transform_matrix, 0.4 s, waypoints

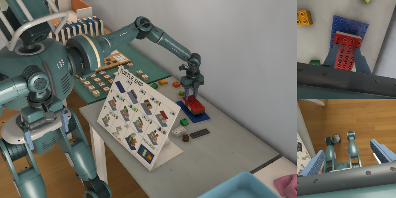R 329 -127 1111, 0 1 -100, 0 -100 -1, 110. L 227 701 827, 0 0 -100, 35 94 0, 38. Base. Camera 1105 -446 1795, -59 57 -57, 69 73 1
right matrix: 1.000 0.000 0.001 0.329 0.000 -1.000 0.005 -0.127 0.001 -0.005 -1.000 1.111; gripper: 0.110
left matrix: -0.937 0.349 0.000 0.227 0.349 0.937 -0.003 0.701 -0.001 -0.003 -1.000 0.827; gripper: 0.038
base: 0.000 0.000 0.000

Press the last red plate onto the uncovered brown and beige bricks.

right matrix: 1.000 0.000 -0.001 0.330 0.000 -1.000 0.001 -0.124 -0.001 -0.001 -1.000 1.112
left matrix: -0.892 0.452 0.004 0.203 0.452 0.892 -0.005 0.701 -0.006 -0.002 -1.000 0.844; gripper: 0.045
